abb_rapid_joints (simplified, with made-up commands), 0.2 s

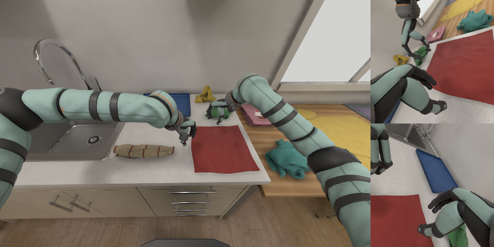R joints 64 45 -31 95 98 -97 43, 565 -127 1007, -9 6 -99, 79 62 -4, 36, tips 13 15 105, 18 64 105, 3 64 105. L joints 99 49 -79 116 89 -69 80, 453 -12 1007, -9 -6 -99, -80 60 4, 37, tips 13 -15 105, 17 -64 106, 4 -64 105. Torso joints 235. Base. Head 0 35. Camera 154 0 1365, 73 0 -68, 0 -100 0
T_ROB_R: MoveAbsJ [64.3,44.8,-31.1,94.7,98.0,-97.1,42.5], v10, fine, tool0;
T_ROB_R: g_MoveTo 36.3;
T_ROB_R: Set_thumb [12.9,15.0,104.6];
T_ROB_R: Set_index [17.6,63.8,105.4];
T_ROB_R: Set_middle [3.4,64.1,105.0];
T_ROB_L: MoveAbsJ [98.9,49.0,-78.7,115.5,88.9,-68.9,80.3], v10, fine, tool0;
T_ROB_L: g_MoveTo 36.7;
T_ROB_L: Set_thumb [13.0,-14.6,104.7];
T_ROB_L: Set_index [17.3,-63.7,105.5];
T_ROB_L: Set_middle [3.5,-64.1,105.2];
Set_torso [234.6];
Set_base [0.0,0.0,0.0];
Set_head [0.0,35.0];

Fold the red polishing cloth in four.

T_ROB_R: MoveAbsJ [64.1,44.1,-29.4,90.2,100.9,-96.6,30.6], v100, fine, tool0;
T_ROB_R: g_MoveTo 32.6;
T_ROB_R: Set_thumb [12.9,16.0,104.6];
T_ROB_R: Set_index [17.6,61.0,105.4];
T_ROB_R: Set_middle [3.3,62.7,105.0];
T_ROB_L: MoveAbsJ [98.8,44.9,-78.1,114.6,88.4,-67.5,75.7], v200, fine, tool0;
T_ROB_L: g_MoveTo 32.1;
T_ROB_L: Set_thumb [13.0,-16.6,104.7];
T_ROB_L: Set_index [17.3,-61.7,105.5];
T_ROB_L: Set_middle [3.5,-62.9,105.2];
